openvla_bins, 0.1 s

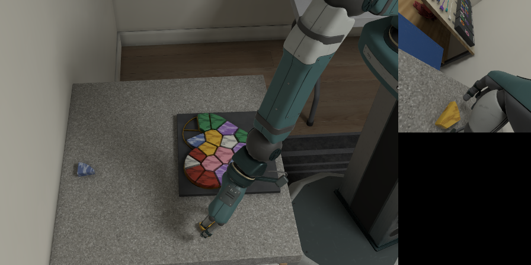R 31 205 1160, -30 47 83, -50 66 -56, 41, tips 15 9 125, 15 85 125, 7 44 74. Base. Camera 1063, 0 -64 -77

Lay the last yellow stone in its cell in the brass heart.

128 131 131 126 132 130 94 128 128 128 128 128 128 128 128 128 128 128 128
